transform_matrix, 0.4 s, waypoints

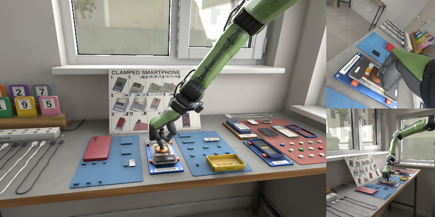R 286 -485 38, 0 0 -100, 100 1 0, 0, tips 21 44 80, 18 44 123, 6 44 75, -10 40 66. Base. Camera 383 94 375, -16 -93 -32, -99 17 2
matrix: -0.014 1.000 0.005 0.286 1.000 0.014 -0.003 -0.485 -0.003 0.005 -1.000 0.038; gripper: 0.000; thumb: 0.021 0.044 0.080; index: 0.018 0.044 0.123; middle: 0.006 0.044 0.075; ring: -0.010 0.040 0.066
base: 0.000 0.000 0.000

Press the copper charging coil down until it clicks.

matrix: -0.011 1.000 0.001 0.283 1.000 0.011 -0.001 -0.485 -0.001 0.001 -1.000 0.044; thumb: 0.022 0.044 0.080; index: 0.017 0.050 0.125; middle: 0.006 0.044 0.074
base: 0.000 0.000 0.001
